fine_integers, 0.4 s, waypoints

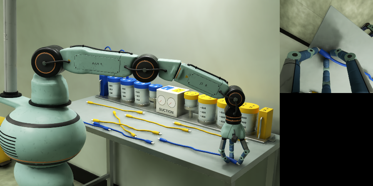R 389 -596 19, 0 -4 -100, -4 100 -4, 32, tips 0 -33 146, 16 10 147, -17 10 146. Base. Camera -897 -1264 676, 72 64 -27, 67 -74 0
38921,-59599,1882,678,-31367,595,3178,0,-3340,14643,1628,970,14668,-1683,950,14637,0,0,0

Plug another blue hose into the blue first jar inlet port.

38894,-59562,1340,672,-31374,599,3175,0,-3311,14617,1613,973,14672,-1674,939,14640,11,26,0
